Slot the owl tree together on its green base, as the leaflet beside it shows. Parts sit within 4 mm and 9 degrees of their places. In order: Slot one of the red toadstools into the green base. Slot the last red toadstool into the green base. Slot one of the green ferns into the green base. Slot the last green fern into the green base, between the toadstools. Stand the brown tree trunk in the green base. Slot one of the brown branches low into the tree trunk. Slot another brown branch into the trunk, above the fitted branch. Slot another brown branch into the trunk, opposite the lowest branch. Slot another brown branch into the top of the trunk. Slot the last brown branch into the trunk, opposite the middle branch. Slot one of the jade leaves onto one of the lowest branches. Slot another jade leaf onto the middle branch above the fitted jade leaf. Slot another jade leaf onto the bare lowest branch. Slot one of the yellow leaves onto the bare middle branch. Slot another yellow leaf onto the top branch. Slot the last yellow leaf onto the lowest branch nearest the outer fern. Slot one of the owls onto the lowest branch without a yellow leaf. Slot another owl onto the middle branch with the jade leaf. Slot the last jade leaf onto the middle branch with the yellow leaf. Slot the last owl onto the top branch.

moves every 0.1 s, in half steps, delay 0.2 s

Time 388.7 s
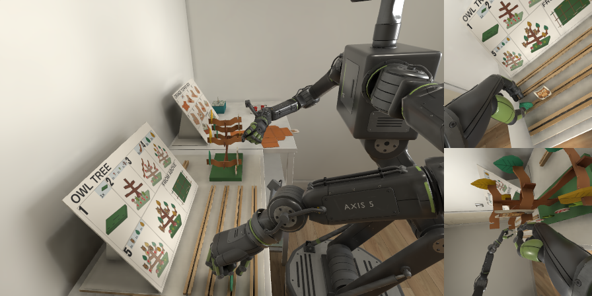C526 R528595476516464408425556465000t533578595i529610621m505540564r490537559l478537555e603591569 L497622349494600502599506488020t515471624i524436625m507436626r490460566l478461560e590546324

L503508503
L501502501
hold
L503496500
hold
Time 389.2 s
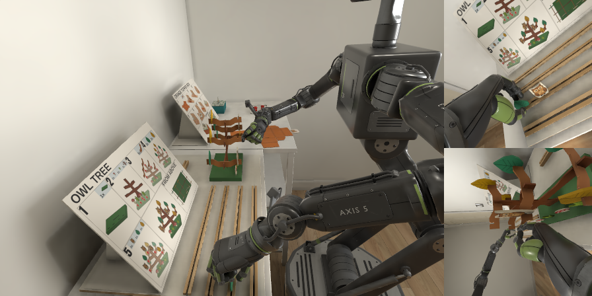C526 R528595476516464408425556465000t533578595i529610621m505540564r490537559l478537555e603591569 L497625349494600502599506488020t515471624i524436625m507436626r490460566l478461560e589545324

hold
Lt500496500i500505500m500506499
hold
Lt500496500i500505500m500505500
Lt500496500i500505500m500504500
Li500505500m500504500
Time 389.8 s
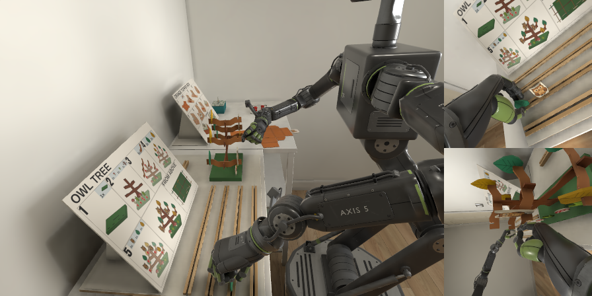C526 R528595476516464408425556465000t533578595i529610621m505540564r490537559l478537555e603591569 L497625349494600502599506488013t515468624i524440625m507441625r490460566l478461560e589546324

Lt500497500i500505500m500505500
Lt500496500i499506500m500505500
Lm500505500
Lt499496500
Lt500497499i500502499m500501499
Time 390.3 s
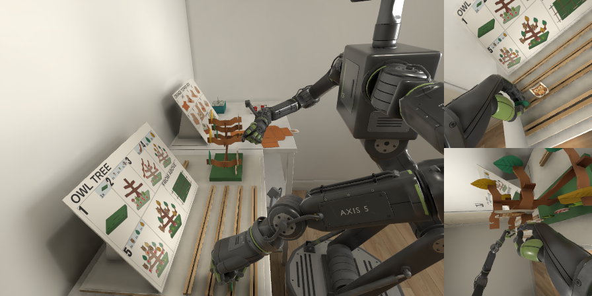C526 R528595476516464408425556465000t533578595i529610621m505540564r490537559l478537555e603591569 L497625349494600502599506488002t515464624i524447626m507447625r490460566l478461560e589546324

Lt501491497i499504498m499503498r500500498l501499498
Lt501486495i498506497m499505497r500500497
Li498507497m499506497l501500497
Lt501487495i498508497m499507496r500500497l501500497
L501496501r500500497
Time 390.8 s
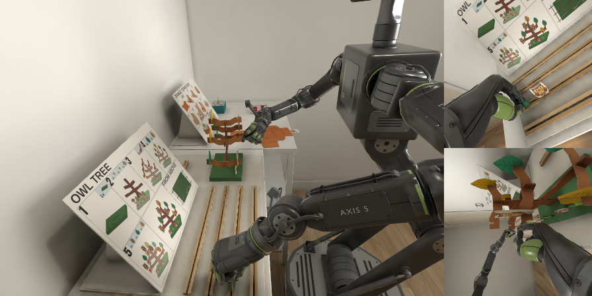C526 R528595476516464408425556465000t533578595i529610621m505540564r490537559l478537555e603591569 L497625349494600502599506488000t515462624i523448625m506448625r490460564l479460558e589546324

L501486501l500500498
L501474501r500500497l500500498
L503464503
L503462503m500506497r500499497l500499498
L503468503
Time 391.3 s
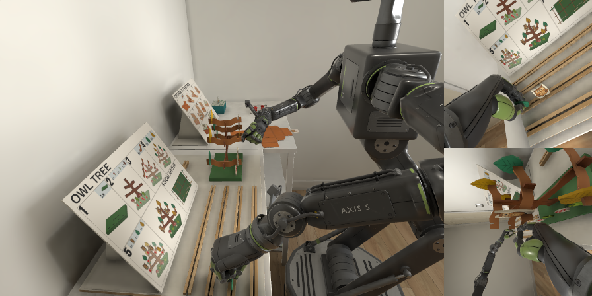C526 R528595476516464408425556465000t533578595i529610621m505540564r490537559l478537555e603591569 L497622349494600502599506488000t515462624i523449625m506449625r490460560l479461554e591546324

L501476501
Lr500499498l500499498
L501494501
hold
Lr499498499l500499499
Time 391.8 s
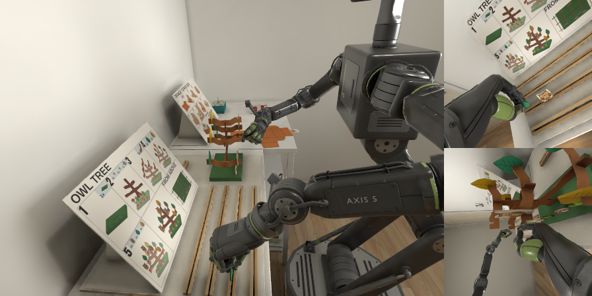C526 R528595476516464408425556465000t533578595i529610621m505540564r490537559l478537555e603591569 L497616349494600502599506488000t515462624i523449625m506448625r490459557l478459552e593546324

L503494503
R500500497 L504474507
R499502493 L503452519
R496504490 L505448544
R493504487497500500500 L508456571499498499500
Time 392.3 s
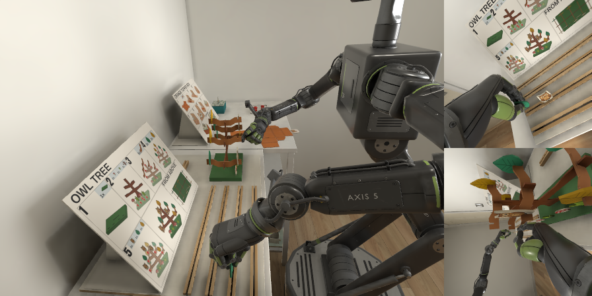C526 R527595475516464408425556465000t533578595i529610621m505540564r490537559l478537555e602591568 L497611351494600502599506488000t515462624i523449625m506448625r490457556l478458551e594546324

R491502484 L509460592
R492500486 L509460601
R492498488 L510460602499498501500
R495498491 L513460602
R496498493 L513460602499498499500
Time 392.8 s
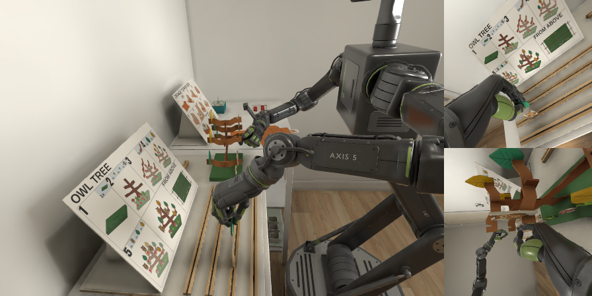C526 R525596471516463409425556464000t533578595i529610621m505540564r490537559l478537555e599593565 L499601374494600501599506489000t515462624i523449625m506448625r490457556l478458551e586544325

R499498496 L510460602
L511462604
L511460604500498500500e415464540
L511460604
L511460601499498499500
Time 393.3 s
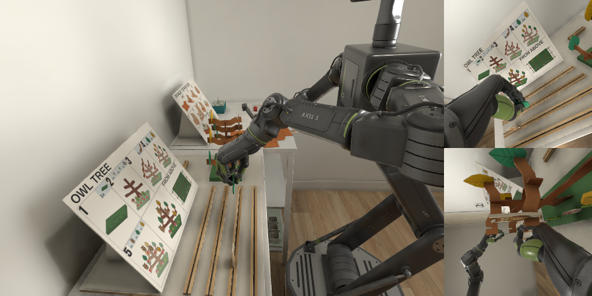C526 R524596470516463408425556464000t533578595i529610621m505540564r490537559l478537555e598594565 L502591402495600500599505491000t515462624i523449625m506448625r490457556l478458551e566538332

L513462602
L511460604499498499500
L511462604e424454589
L511466604
L511470604500498500500
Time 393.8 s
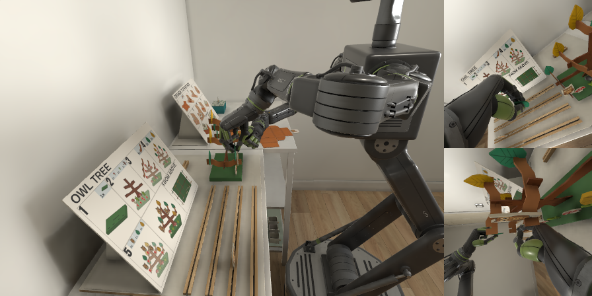C526 R524596470516463408425556464000t533578595i529610621m505540564r490537559l478537555e598594565 L504581429497600499600503492000t515462624i523449625m506448625r490457556l478458551e543527352

L513474605
L513482605500498500500e456474609
L513492600e466480608
L509504584e476490592
R501498499 L509514565500500500500e483502570
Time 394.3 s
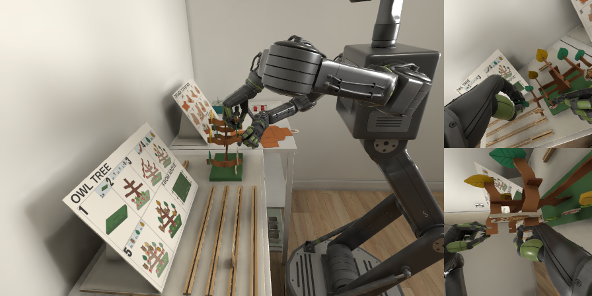C526 R524596471516463409425556464000t533578595i529610621m505540564r490537559l478537555e598594565 L507575457497600498600503494000t515462624i523449625m506448625r490457556l478458551e530519381

L506520536
L502520511
L501514499
L503508497
hold
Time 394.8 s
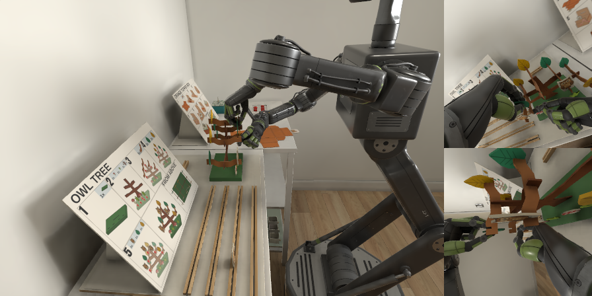C526 R524596471516463409425556464000t533578595i529610621m505540564r490537559l478537555e598594565 L508580467497600498600503494000t515462624i523449625m506448625r490457556l478458551e527521391

L501500499
hold
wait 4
R502498496 L502498496
L503498494
hold
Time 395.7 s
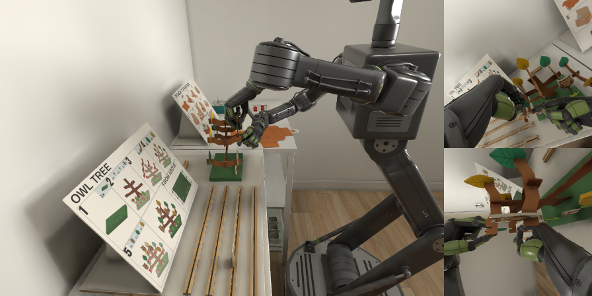C526 R524596471516463408425556464000t533578595i529610621m505540564r490537559l478537555e598594565 L508581467497600498600503494000t515462624i523449625m506448625r490457556l478458551e527521391

hold
L501498499
hold
R501494499 L501502499501500499500
R503492497 L501504499504500499500
L501504499
L503502497
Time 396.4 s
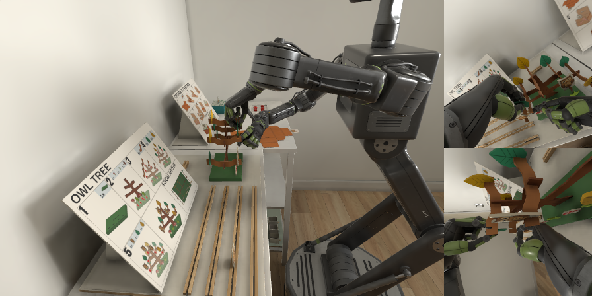C526 R524595470516463409425556464000t533578595i529610621m505540564r490537559l478537555e598594565 L508582466498600499600502494000t515462624i523449625m506448625r490457556l478458551e527522390

hold
hold
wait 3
L501500499501502499500
L499502499503502497500
L500502497
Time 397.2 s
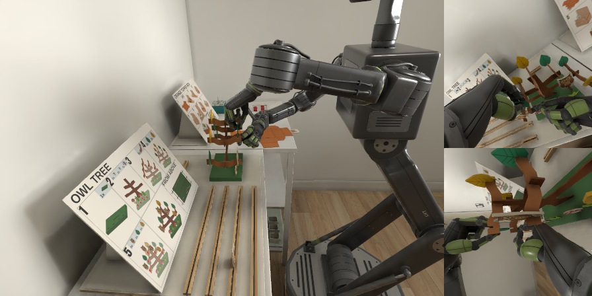C526 R524595470516463408425556464000t533578595i529610621m505540564r490537559l478537555e598594565 L508582466498600500600502494000t515462624i523449625m506448625r490457556l478458551e527522389

L501502499503500500500
R501498499 L503504500
L501506499
R501496499 L501506499
L503508497
